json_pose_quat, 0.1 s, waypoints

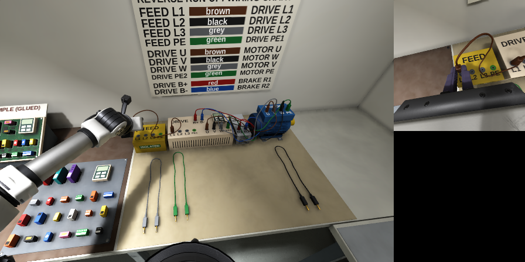R 801 193 134, 72 0 -70, 1 -100 1, 11. Base. Head -6 43. Camera 252 -8 608, 72 -7 -69, -10 -100 0
{"arm": {"position": [0.801, 0.193, 0.134], "rotation": [0.004, 0.922, 0.009, 0.388], "gripper": 0.011}, "base": [0.000, 0.000, 0.000], "head": [-0.099, 0.759]}

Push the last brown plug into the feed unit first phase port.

{"arm": {"position": [0.801, 0.193, 0.133], "gripper": 0.000}, "base": [-0.001, 0.000, 0.000], "head": [-0.107, 0.757]}
